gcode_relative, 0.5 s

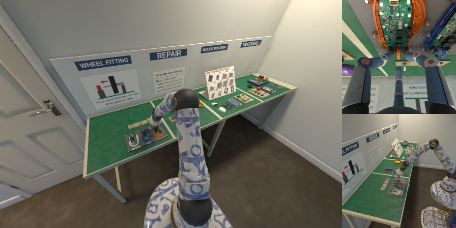R 648 -67 896, 50 0 -87, 45 86 26, 35, tips 0 -26 147, 23 13 147, -22 12 146. Base. Camera 15 112 1563, 67 -35 -66, -46 -89 0

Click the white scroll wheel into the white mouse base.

G91 G1 X8.3 Y1.4 Z14.7 A0.0 B0.0 C0.0 S26.3
M100 (thumb) 0.0 5.0 0.2
M100 (index) -6.1 -3.5 -0.2
M100 (middle) 3.8 -1.9 1.1
